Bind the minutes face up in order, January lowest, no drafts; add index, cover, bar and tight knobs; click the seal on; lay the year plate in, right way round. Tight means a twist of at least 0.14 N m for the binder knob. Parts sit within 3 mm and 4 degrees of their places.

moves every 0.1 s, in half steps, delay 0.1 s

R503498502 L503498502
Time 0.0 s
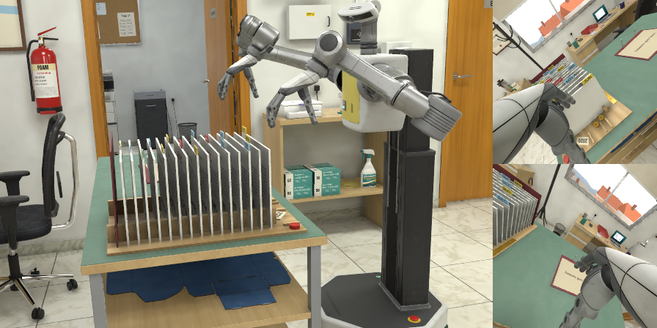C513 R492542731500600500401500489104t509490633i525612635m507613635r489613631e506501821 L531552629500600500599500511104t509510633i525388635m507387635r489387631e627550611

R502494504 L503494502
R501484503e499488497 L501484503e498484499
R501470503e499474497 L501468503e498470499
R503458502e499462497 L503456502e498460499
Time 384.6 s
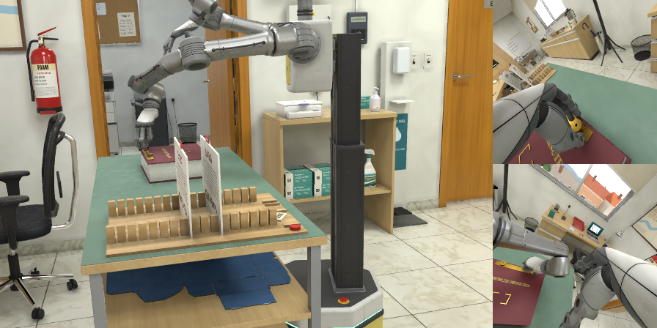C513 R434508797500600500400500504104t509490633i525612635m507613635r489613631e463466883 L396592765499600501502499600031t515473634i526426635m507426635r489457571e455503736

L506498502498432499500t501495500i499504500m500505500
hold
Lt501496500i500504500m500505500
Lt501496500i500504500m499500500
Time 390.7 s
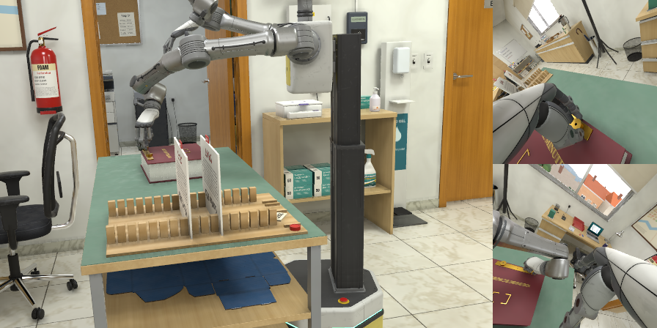C513 R435508797500600500400500504104t509490633i525612635m507613635r489613631e463467883 L396592766500600500532500595016t516466634i526435635m506433635r489457565e456501733

L503496502503616499500t500489497r500499497
L503496502503616499500t500490497
L504498501502612501500t500490497m501506498r500499498
L505498496503606499500t499490498m501507498
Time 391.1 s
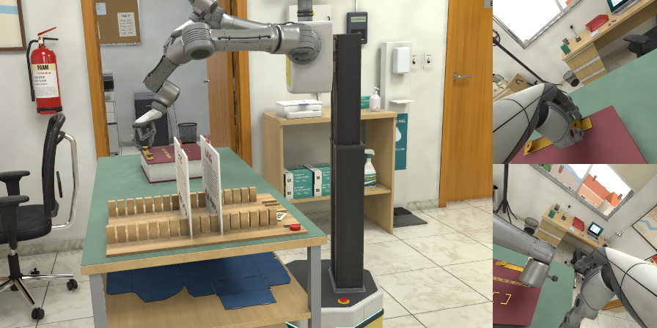C513 R434508797500600500400500504104t509490633i525612635m507613635r489613631e463467883 L396592766501600500593500536015t516465634i525436635m506432635r489456562e461492716

L503498495503586499500t500494499i500501500m500505499e520484463
L501496491502546501500t499500500i500499500m499502499r500501501
L499496494t500501499i500498500m499500499
Lt500501500
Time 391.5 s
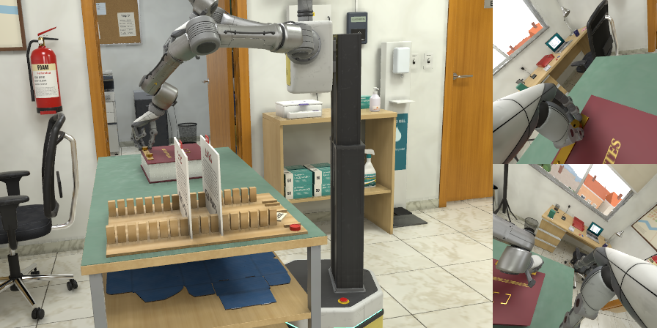C513 R435508797500600500400500504104t509490633i525612635m507613635r489613631e463467883 L397592767500600499597500476016t516465634i525436635m506431636r489455561e466488707

Lt500501500i500499500m500499500
Li500499500
Lt500503500i500496500m500496500
Lt499506500i500492500m500496500r500500504
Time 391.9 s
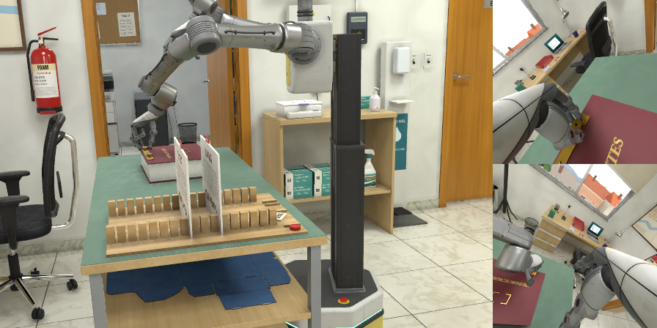C513 R435508797500600500400500504104t509490633i525612635m507613635r489613631e463467883 L397592766500600500597500476020t516468634i525434635m506430635r489456562e466488706

Li500492500r500501506
Lt500503500i500495500r500501506
Li500499500m501500500r500500505
Lr500500504
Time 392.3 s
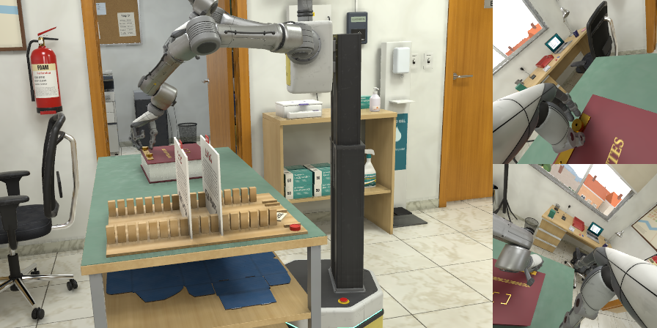C513 R434508797500600500400500504104t509490633i525612635m507613635r489613631e463467883 L396592766500600500597500476031t515473634i525426635m506426635r489457567e466488706

hold
hold
L503500502500452500500e494530508
L502500504500402500500
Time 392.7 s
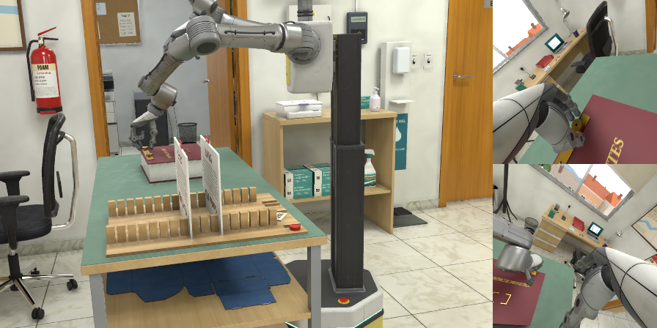C513 R435508797500600500400500504104t509490633i525612635m507613635r489613631e463467883 L396592766501600500597500476031t515473634i525426635m507426635r489457571e466488706

L501498503499382502500
L499494504496380502500
L501498503497380501500
L502498504497388501500t500499500m500502500
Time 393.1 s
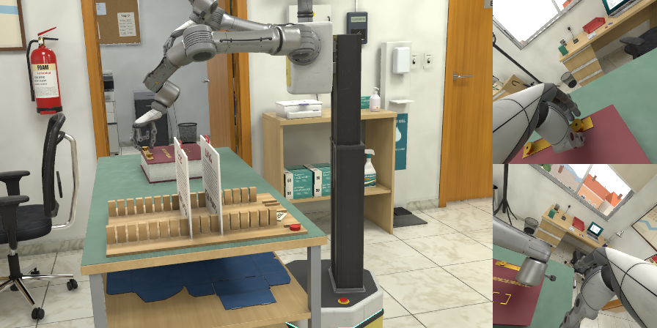C513 R435508797500600500400500504104t509490633i525612635m507613635r489613631e463467883 L396592766500600502585499553031t515473634i525426635m507426635r489457571e461495717

L505498503496430499500t501495500i500504500m500505500
L506498502497474498500
Lt501496500m500505500
Lt501497500i500504500m500505500
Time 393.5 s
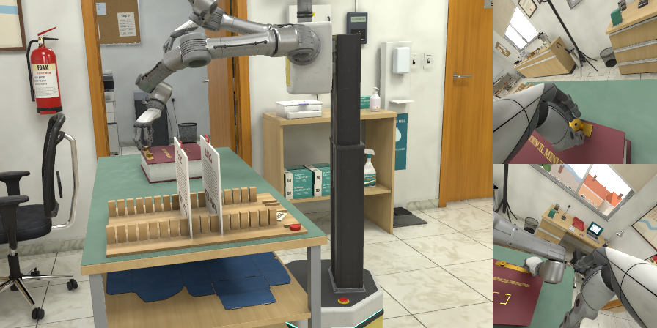C513 R434508798500600500400500504104t509490633i525612635m507613635r489613631e463467883 L396592766500600501546499589024t515470634i525429635m507430635r489457571e457500728

Lt500497500m500501499
Lt501497500i500504500m500500499
Lt500500499i500499500m500502499
Lt501487496i499505498m499509497r500500499
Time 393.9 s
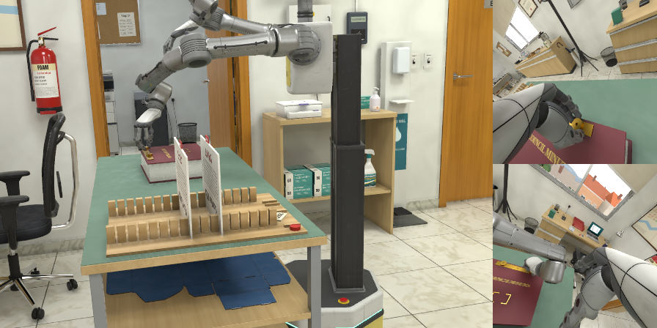C513 R435508797500600500400500504104t509490633i525612635m507613635r489613631e463467883 L396592766500600500546499589020t516467634i526432635m507431635r489457571e457501729

Lt502475491i498512496m499515495r500500497
L502498501499508502500t503470488i498515495m499517493
L501498503499550502500t503470488r500500497
L501498503500594500500t503470488r500500497
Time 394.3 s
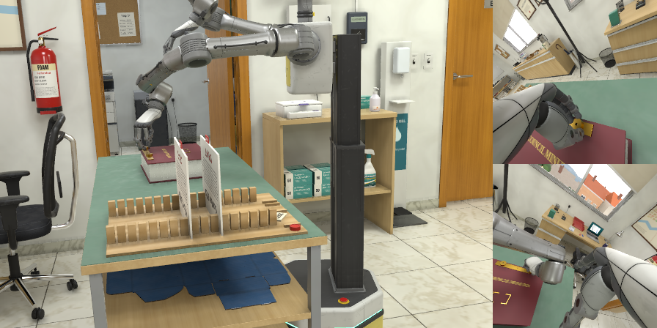C513 R434508797500600500400500504104t509490633i525612635m507613635r489613631e463467883 L396592766500600500552500585016t516466633i525434635m507434635r489457568e457500728

L502496501503614499500t503467485i497515494m499517492r500500497
L501496503503610499500t503467485r500500497
L501496506502570501500t503467485m500515493r500499497
L501496506501526503500t503468486i498516494r500499497
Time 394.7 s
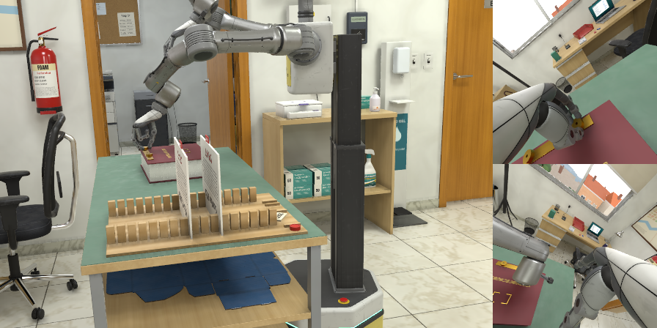C513 R435508797500600500400500504104t509490633i525612635m507613635r489613631e463467883 L397592765501600500597499526014t516465633i525433635m505436634r489457565e462494713

L500496507502506501500t503467486m501513494r500499497
Lt503467486r500499498
Lt503467486
Lt502475490i497513495m500510495
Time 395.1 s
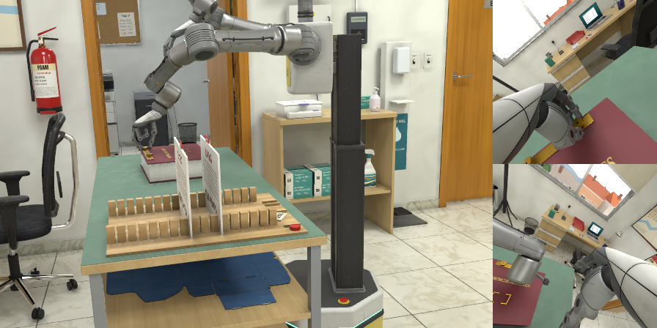C513 R435508797500600500400500504104t509490633i525612635m507613635r489613631e463467883 L397592765500600500598500521014t516465634i526433635m506437635r489455561e464494710

Lt500491498i499504499m500503499
Lt500501500i500499500m500499500
hold
Li500499500m500499500
Lt500499499i500499500m500500499
